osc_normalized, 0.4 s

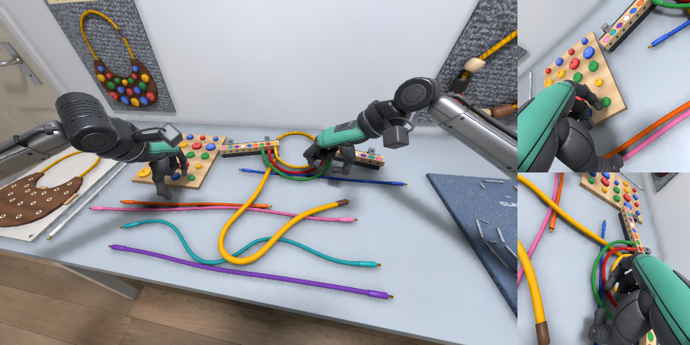R 573 -73 55, 0 0 -100, 32 95 0, 16, tips 17 25 106, 17 69 108, 6 43 74, -10 40 66, -21 39 59. L 482 279 60, -12 0 -99, -99 -7 12, 46, tips 14 -5 121, 15 -88 122, 7 -44 74, -10 -40 66, -21 -39 59. Base. Head 10 27. Camera 217 16 379, 70 16 -69, 17 -98 -5

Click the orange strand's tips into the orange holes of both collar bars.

[0.001, -0.002, -0.002, 0.000, 0.000, 0.000, 0.67, 0.000, 0.000, 0.000, 0.000, 0.000, 0.000, 0.000, 0.000, 0.000, 0.000, 0.000, 0.000, 0.000, 0.000, 0.000, 0.002, -0.002, -0.001, 0.000, 0.000, 0.000, 0.04, 0.000, 0.000, 0.000, 0.000, 0.000, 0.000, 0.000, 0.000, 0.000, 0.000, 0.000, 0.000, 0.000, 0.000, 0.000, -0.063, 0.138, 0.000, 0.000, 0.000]
